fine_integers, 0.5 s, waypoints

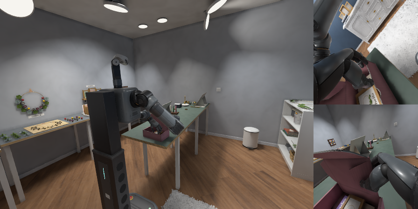R 585 -79 166, 9 81 -59, 99 0 16, 11, tips 16 25 123, 25 58 123, 6 48 124, -13 52 121. L 422 -45 96, 23 -2 -97, 9 100 0, 50, tips 17 -14 124, 27 -80 125, 6 -80 125, -16 -81 121. Base. Camera -640 -726 649, 83 52 -20, 52 -85 -4
58475,-7854,16605,-16239,-17675,-9907,1120,1598,2538,12278,2457,5834,12288,560,4784,12395,-1300,5184,12075,42220,-4476,9588,1247,29114,-114,4994,1678,-1372,12395,2660,-8039,12485,560,-7993,12462,-1562,-8075,12077,0,0,0

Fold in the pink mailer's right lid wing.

58497,-7970,16469,-16230,-17613,-9864,0,1717,4122,11927,2414,4905,12105,560,3926,12063,-1300,4776,12076,42129,-4442,8563,1246,29240,-338,3538,2189,-1981,12420,2652,-8054,12485,560,-7928,12460,-1612,-8131,12075,-2,0,-6
